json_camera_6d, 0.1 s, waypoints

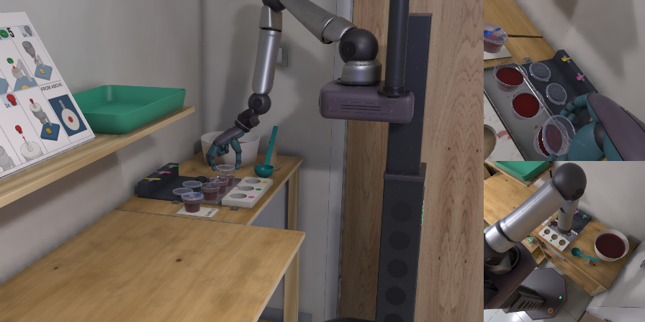R -55 16 2120, 0 96 27, -100 2 -9, 60, tips 15 9 125, 23 85 126, 6 83 125, -10 41 58, -22 41 53. Base. Camera 644, 0 -96 -26
{"arm": {"position": [-0.055, 0.016, 2.120], "rotation": [0.096, 0.264, -0.960, -0.995, 0.021, -0.094], "gripper": 0.060, "thumb": [0.015, 0.009, 0.125], "index": [0.023, 0.085, 0.126], "middle": [0.006, 0.083, 0.125], "ring": [-0.010, 0.041, 0.058], "little": [-0.022, 0.041, 0.053]}, "base": [0.000, 0.000, 0.000]}

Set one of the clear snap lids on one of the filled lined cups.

{"arm": {"position": [-0.053, 0.018, 2.119], "rotation": [0.097, 0.263, -0.960, -0.995, 0.023, -0.094], "gripper": 0.046, "thumb": [0.015, 0.015, 0.124], "index": [0.023, 0.082, 0.126], "middle": [0.006, 0.079, 0.125], "ring": [-0.010, 0.041, 0.058], "little": [-0.021, 0.040, 0.053]}, "base": [0.000, 0.000, 0.000]}
